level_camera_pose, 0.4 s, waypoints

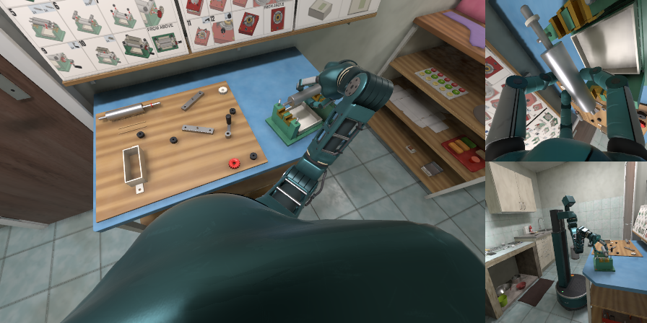R 210 400 480, -35 74 57, -55 33 -77, 36, tips 0 -24 150, 29 17 153, -19 11 149. Base. Camera 534, 0 88 47, 100 0 0
R552600370465574557445533423036t500500500i500500500m500500500 B500500500

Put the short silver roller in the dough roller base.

R552602370465574557445533423022t500505498i480488492m510495496
